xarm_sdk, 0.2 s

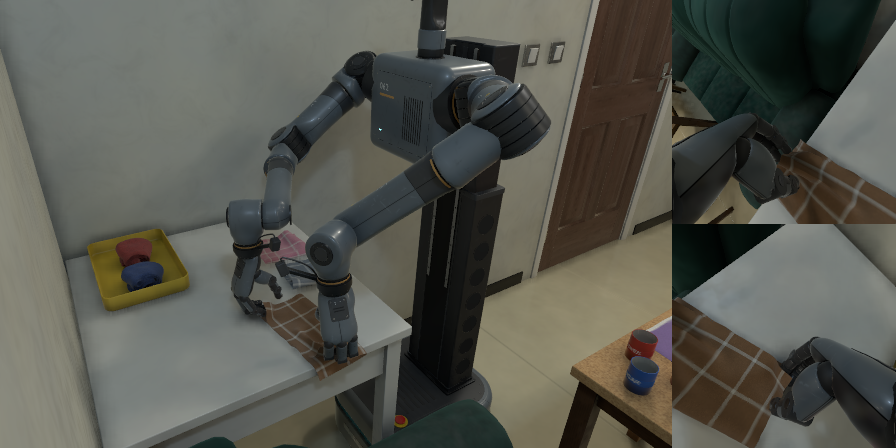R 522 64 809, -60 -1 -80, 80 8 -60, 27, tips 17 25 123, 25 69 125, 6 68 125, -14 68 121. L 489 276 836, -20 -48 -85, -20 -83 51, 31, tips 17 -23 124, 26 -71 125, 6 -70 125, -15 -69 121. Base. Camera 861 925 1477, -46 -76 -46, -86 51 0
right.set_servo_cartesian([522.4, 64.5, 809.1, -143.1, -2.3, 94.0])
right.set_gripper_position(236)
right.move_thumb(17.2, 25.3, 123.5)
right.move_index(25.5, 68.6, 124.9)
right.move_middle(5.6, 68.3, 124.5)
right.move_ring(-14.4, 67.9, 121.1)
left.set_servo_cartesian([489.1, 275.9, 836.1, 149.0, 4.1, -16.0])
left.set_gripper_position(276)
left.move_thumb(17.1, -22.7, 123.6)
left.move_index(25.7, -70.7, 125.1)
left.move_middle(5.6, -70.1, 124.6)
left.move_ring(-14.6, -69.5, 120.5)
base.move(0.0, 0.0, 0.0)

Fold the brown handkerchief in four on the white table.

right.set_servo_cartesian([522.3, 64.5, 809.0, -143.1, -2.3, 94.0])
right.set_gripper_position(234)
right.move_thumb(16.7, 24.9, 124.3)
right.move_index(25.7, 68.1, 124.9)
right.move_middle(5.6, 68.4, 124.7)
right.move_ring(-15.0, 68.8, 121.1)
left.set_servo_cartesian([489.1, 275.8, 836.1, 149.0, 4.1, -16.0])
left.set_gripper_position(265)
left.move_thumb(16.7, -23.6, 123.6)
left.move_index(25.7, -69.3, 124.7)
left.move_middle(5.6, -70.5, 124.8)
left.move_ring(-14.2, -69.6, 120.5)
